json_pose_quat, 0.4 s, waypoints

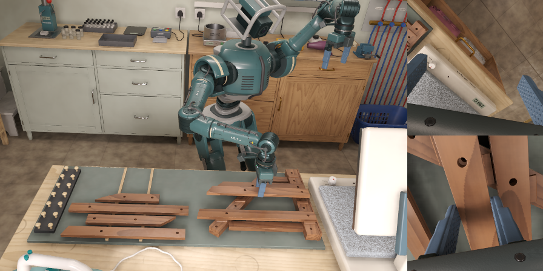R 523 -322 80, 0 0 -100, -82 57 0, 38. L 414 117 451, 1 0 -100, 0 100 0, 110. Base. Camera 1171 -1106 952, -66 51 -55, 59 81 5
{"right": {"position": [0.523, -0.322, 0.080], "rotation": [0.001, 0.461, -0.887, 0.000], "gripper": 0.038}, "left": {"position": [0.414, 0.117, 0.451], "rotation": [0.003, 0.000, 1.000, 0.000], "gripper": 0.110}, "base": [0.000, 0.000, 0.000]}

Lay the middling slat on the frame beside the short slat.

{"right": {"position": [0.523, -0.322, 0.069], "gripper": 0.035}}
